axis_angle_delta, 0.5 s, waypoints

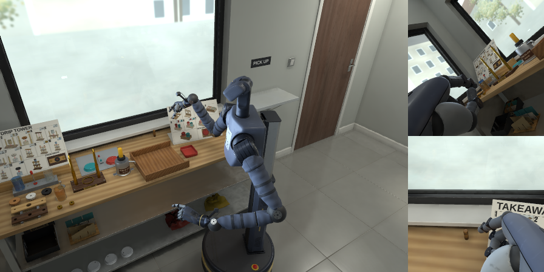R 452 -493 1106, 60 13 -79, 22 -98 0, 67, tips 15 -9 124, 15 103 125, 6 43 74, -10 41 66, -21 39 60. L 417 265 862, 67 -33 -66, -56 36 -75, 0, tips 33 -78 94, 28 -110 121, 6 -40 64, -10 -37 59, -22 -38 54. Base. Camera 386 1391 2041, -8 -85 -51, -100 9 1

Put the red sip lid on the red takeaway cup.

right position: 0.0 0.0 0.1; rotation: -0.72 -0.62 -0.32 0.1; gripper: 6.7; thumb: 0.0 0.0 0.0; middle: 0.0 0.0 0.1; ring: 0.0 0.0 0.0; little: 0.0 0.0 0.1
left position: 0.0 -0.1 0.0; rotation: -0.78 -0.58 -0.25 0.1; thumb: 0.0 0.1 0.1; index: 0.0 0.0 0.0; middle: 0.0 0.0 0.0; ring: 0.0 0.0 0.0; little: 0.0 0.0 0.0
base: 10.0 1.0 11.9
